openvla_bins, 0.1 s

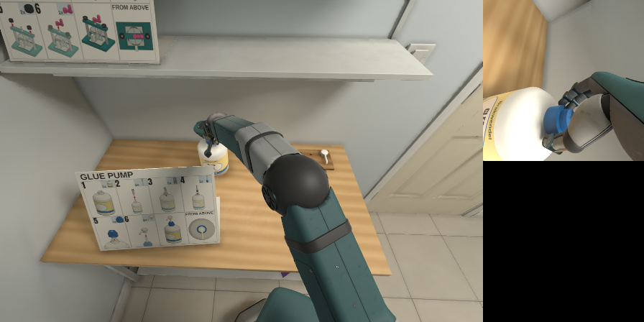R -126 -90 846, 20 29 94, -81 -49 32, 51, tips 15 14 125, 21 80 126, 4 80 125. Base. Head 34 50. Camera 779, 0 -64 -77

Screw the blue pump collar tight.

128 128 128 128 128 128 132 128 131 128 128 125 128 128 127 128 128 128 128 128 128
